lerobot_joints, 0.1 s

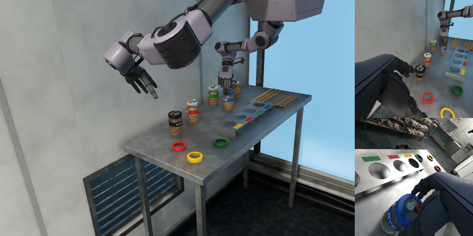R joints 28 15 50 44 -100 -124, 450 -332 116, 1 0 -100, -41 91 0, 75, tips 15 1 124, 25 92 125, 5 92 125, -11 40 66, -27 38 59. L joints -15 64 116 100 -61 -18, 351 331 321, -32 -38 -87, -77 64 0, 96, tips 15 12 123, 26 -105 124, 5 -106 125, -16 -106 122, -40 -102 103. Torso joints 742. Base. Camera -481 1096 687, 63 -67 -39, -75 -66 -7
{"right_j1.pos": 28.5, "right_j2.pos": 14.9, "right_j3.pos": 50.3, "right_j4.pos": 44.0, "right_j5.pos": -100.4, "right_j6.pos": -123.7, "right_grip.pos": 79, "right_thumb_x.pos": 15.0, "right_thumb_y.pos": 1.4, "right_thumb_z.pos": 124.3, "right_index_x.pos": 24.6, "right_index_y.pos": 91.6, "right_index_z.pos": 125.2, "right_middle_x.pos": 5.0, "right_middle_y.pos": 92.1, "right_middle_z.pos": 125.0, "right_ring_x.pos": -11.3, "right_ring_y.pos": 40.3, "right_ring_z.pos": 65.7, "right_little_x.pos": -27.1, "right_little_y.pos": 37.9, "right_little_z.pos": 59.3, "left_j1.pos": -14.8, "left_j2.pos": 64.3, "left_j3.pos": 115.8, "left_j4.pos": 100.2, "left_j5.pos": -60.7, "left_j6.pos": -18.2, "left_grip.pos": 100, "left_thumb_x.pos": 15.1, "left_thumb_y.pos": 12.0, "left_thumb_z.pos": 123.1, "left_index_x.pos": 25.9, "left_index_y.pos": -105.4, "left_index_z.pos": 124.4, "left_middle_x.pos": 5.0, "left_middle_y.pos": -106.2, "left_middle_z.pos": 125.3, "left_ring_x.pos": -16.1, "left_ring_y.pos": -106.3, "left_ring_z.pos": 121.7, "left_little_x.pos": -39.7, "left_little_y.pos": -102.0, "left_little_z.pos": 103.2, "t1.pos": 741.7, "forward.pos": 0.0, "left.pos": 0.0, "turn_left.pos": 0.0}

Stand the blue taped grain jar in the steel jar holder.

{"right_j1.pos": 35.0, "right_j2.pos": 11.8, "right_j3.pos": 39.2, "right_j4.pos": 34.0, "right_j5.pos": -103.9, "right_j6.pos": -139.0, "right_grip.pos": 68, "right_thumb_x.pos": 15.0, "right_thumb_y.pos": 6.3, "right_thumb_z.pos": 124.3, "right_index_x.pos": 23.6, "right_index_y.pos": 85.6, "right_index_z.pos": 125.2, "right_middle_x.pos": 5.0, "right_middle_y.pos": 87.0, "right_middle_z.pos": 125.0, "right_ring_x.pos": -11.5, "right_ring_y.pos": 40.3, "right_ring_z.pos": 65.8, "right_little_x.pos": -27.4, "right_little_y.pos": 37.9, "right_little_z.pos": 59.3, "left_j1.pos": -14.8, "left_j2.pos": 64.3, "left_j3.pos": 115.8, "left_j4.pos": 100.3, "left_j5.pos": -60.6, "left_j6.pos": -18.3, "left_grip.pos": 100, "left_thumb_x.pos": 15.0, "left_thumb_y.pos": 11.9, "left_thumb_z.pos": 123.1, "left_index_x.pos": 25.9, "left_index_y.pos": -105.4, "left_index_z.pos": 124.4, "left_middle_x.pos": 5.0, "left_middle_y.pos": -106.2, "left_middle_z.pos": 125.3, "left_ring_x.pos": -16.1, "left_ring_y.pos": -106.3, "left_ring_z.pos": 121.7, "left_little_x.pos": -39.7, "left_little_y.pos": -102.0, "left_little_z.pos": 103.2, "t1.pos": 741.7, "forward.pos": 0.0, "left.pos": 0.0, "turn_left.pos": 0.0}
